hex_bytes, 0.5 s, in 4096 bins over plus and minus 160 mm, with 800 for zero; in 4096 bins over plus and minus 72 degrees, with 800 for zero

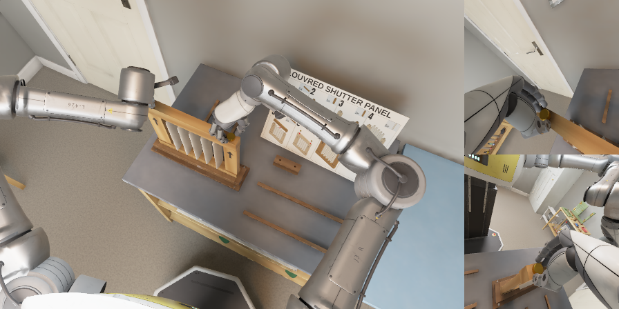R -18 779 418, 0 100 0, -94 0 -33, 24, tips 15 31 134, 26 70 136, 6 71 135, -11 44 71. L -267 781 543, 0 100 0, 49 0 -87, 26, tips 15 -29 134, 26 -72 135, 7 -71 135, -11 -44 71. Base. Camera 1100, -2 91 42, 100 2 0

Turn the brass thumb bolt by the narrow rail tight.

80380B812801802814F3B8038377F67FE7D17F98007AC80180080080080180B8067FE800815D628047E680280085D8018018157FA800800800800800800
